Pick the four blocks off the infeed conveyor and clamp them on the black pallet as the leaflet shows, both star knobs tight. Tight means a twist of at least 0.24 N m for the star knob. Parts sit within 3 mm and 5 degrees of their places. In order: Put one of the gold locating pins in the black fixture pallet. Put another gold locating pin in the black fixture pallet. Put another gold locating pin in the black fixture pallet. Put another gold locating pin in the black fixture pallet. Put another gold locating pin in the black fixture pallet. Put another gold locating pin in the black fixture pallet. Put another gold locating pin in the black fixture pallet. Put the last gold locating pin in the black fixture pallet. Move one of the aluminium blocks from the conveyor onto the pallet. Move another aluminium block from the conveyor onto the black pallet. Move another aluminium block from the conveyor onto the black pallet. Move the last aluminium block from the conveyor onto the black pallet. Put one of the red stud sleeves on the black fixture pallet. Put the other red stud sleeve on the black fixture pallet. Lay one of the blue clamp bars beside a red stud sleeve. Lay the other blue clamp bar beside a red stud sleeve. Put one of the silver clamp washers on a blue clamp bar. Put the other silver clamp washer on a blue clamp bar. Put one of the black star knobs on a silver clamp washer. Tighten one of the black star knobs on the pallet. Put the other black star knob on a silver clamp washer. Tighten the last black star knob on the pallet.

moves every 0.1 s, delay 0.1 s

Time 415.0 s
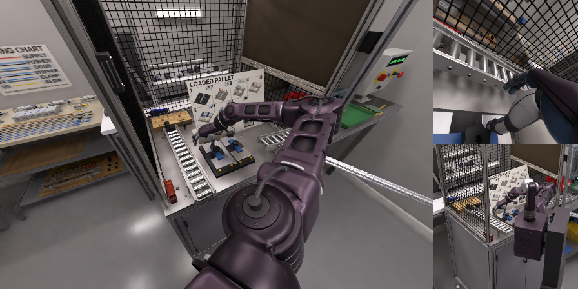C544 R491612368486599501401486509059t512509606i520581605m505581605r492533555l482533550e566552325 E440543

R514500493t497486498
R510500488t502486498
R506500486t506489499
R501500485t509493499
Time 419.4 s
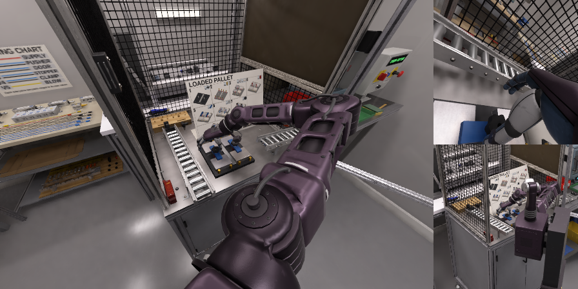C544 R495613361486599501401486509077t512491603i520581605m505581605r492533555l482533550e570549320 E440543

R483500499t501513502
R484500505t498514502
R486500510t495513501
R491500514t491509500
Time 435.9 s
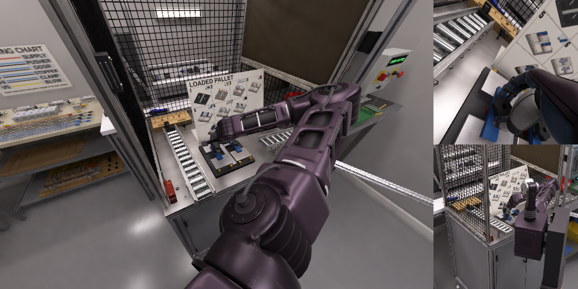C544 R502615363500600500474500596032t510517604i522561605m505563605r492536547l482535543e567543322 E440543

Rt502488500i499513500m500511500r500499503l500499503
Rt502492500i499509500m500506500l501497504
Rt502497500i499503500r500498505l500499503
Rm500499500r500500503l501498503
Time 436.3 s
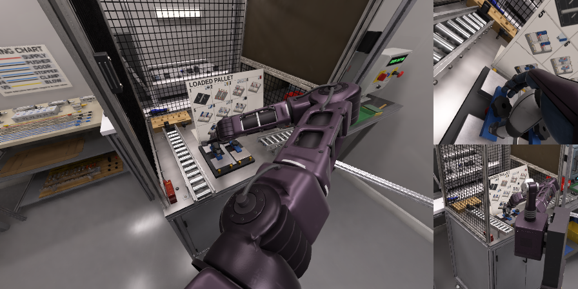C544 R502615363500600500474500597052t512507604i520572605m505572605r492535550l482533546e567543322 E440543

Rr500500503
Rr500500503l501499502
Rr500500502
R499499499
R499498499r500500501l500501501
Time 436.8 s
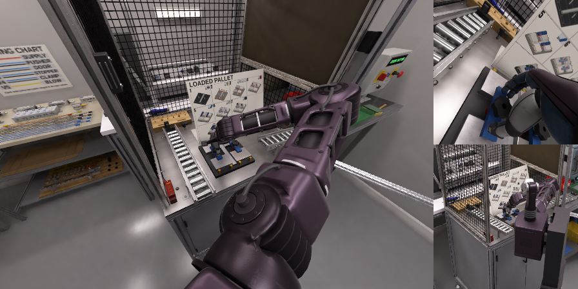C544 R502615363500600500474500597051t512507604i520571605m505571606r492534554l482532549e567543322 E440543

R500493500500499500500
R502481501500498500500
R507475504500494500500
R514478509500488500500
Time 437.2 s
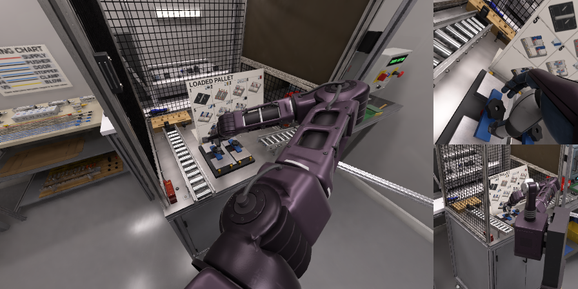C544 R503610363500600500471500596051t512507604i520571605m505571606r492534555l482533550e569541320 E440543

R519484513500484501500
R521486514500482501500
R521487514501482501500
R521487515501482500500e503488490
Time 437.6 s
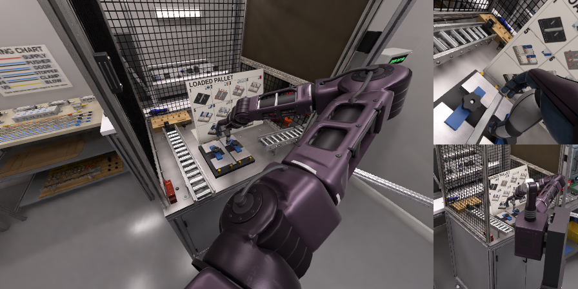C544 R511603369499600500449500586051t512507604i520571605m505571606r492534555l482533550e572532312 E440543

R522487516501482500500
R521488515501482501500
R520489514501482501500
R520488514501481500500
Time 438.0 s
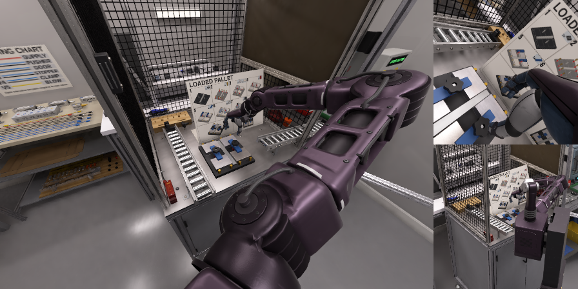C544 R522598376498600501429498570051t512507604i520571605m505571606r492534555l482533550e576533308 E440543

R520488514501481500500
R519488513500482500500
R517490512500484499500
R513492509501488499500
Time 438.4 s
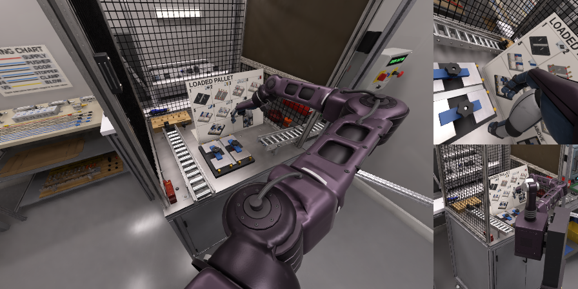C544 R531592382496600501412496548051t512507604i520571605m505571606r492534555l482533550e578544310 E440543

R508495505501493500500
R502497502500497500500
hold
hold
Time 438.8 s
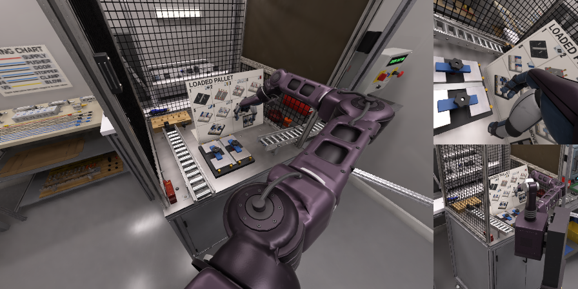C544 R534591384496600501408496539051t512507604i520571605m505571606r492534555l482533550e576547313 E440543

R499500499
hold
hold
hold
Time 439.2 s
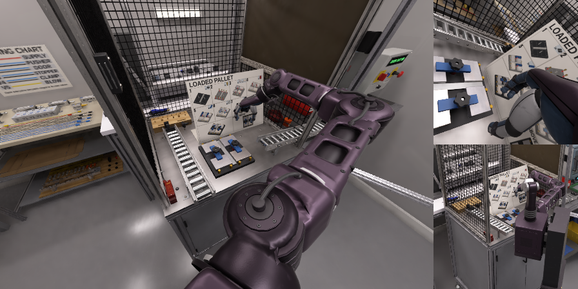C544 R534591384496600501408496540051t512507604i520571605m505571606r492534555l482533550e576547313 E440543

hold
hold
hold
hold
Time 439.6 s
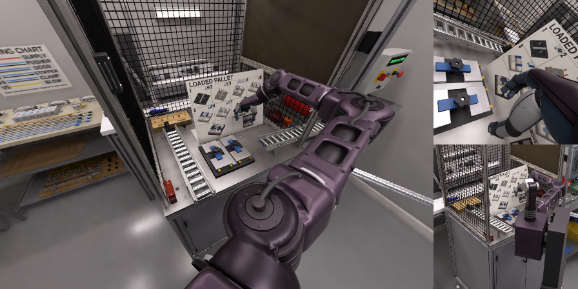C544 R534591384496600501408496540051t512507604i520571605m505571606r492534555l482533550e576547313 E440543

done
